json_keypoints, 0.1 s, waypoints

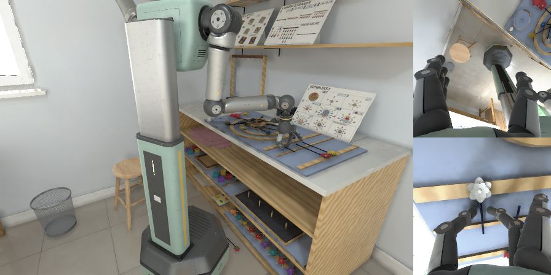R 299 -480 833, 14 -6 -99, 88 -46 15, 17, tips 0 -19 145, 23 94 137, 0 16 147, -23 96 135. L 410 330 1315, 0 0 -100, 0 -100 0, 126, tips 0 76 145, 23 -74 147, 0 -74 147, -23 -74 147. Base. Camera -782 -694 1308, 77 50 -38, 54 -84 -2
{"right": {"points": [282.4, -472.3, 951.5, 282.3, -471.3, 830.1, 315.1, -488.3, 835.6], "thumb": [0.0, -18.8, 144.7], "index": [23.0, 93.8, 136.6], "middle": [0.0, 16.3, 146.6], "ring": [-23.0, 95.7, 134.8]}, "left": {"points": [410.6, 330.2, 1434.6, 410.4, 257.2, 1314.6, 410.3, 403.3, 1314.6], "thumb": [0.0, 75.7, 144.9], "index": [23.0, -74.0, 146.6], "middle": [0.0, -74.0, 146.6], "ring": [-23.0, -74.0, 146.6]}, "base": [0.0, 0.0, 0.000]}

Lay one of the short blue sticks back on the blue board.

{"right": {"points": [283.3, -471.2, 953.6, 281.7, -471.1, 832.0, 315.6, -488.4, 837.7], "thumb": [0.0, -19.8, 144.6], "index": [23.0, 102.3, 129.7], "middle": [0.0, 16.9, 146.6], "ring": [-23.0, 101.3, 130.3]}, "left": {"points": [410.4, 330.2, 1434.7, 410.4, 257.2, 1314.6, 410.2, 403.3, 1314.7]}}
